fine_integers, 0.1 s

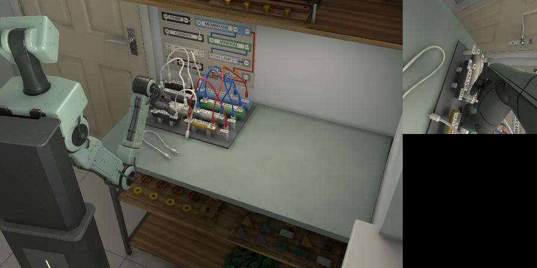R 624 -149 122, 25 -60 -76, 74 63 -25, 12, tips 22 34 129, 23 78 130, 8 52 89, -13 48 79. Base. Camera -783 -624 1249, 74 18 -65, 21 -98 -4
62364,-14872,12212,9723,23743,-6708,1193,2242,3422,12857,2319,7849,13040,833,5202,8944,-1333,4801,7931,0,0,0

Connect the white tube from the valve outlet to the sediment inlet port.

61431,-15565,11678,8058,24143,-5547,1195,2250,3428,12857,2309,7834,13041,827,5202,8967,-1335,4801,7941,5,0,1
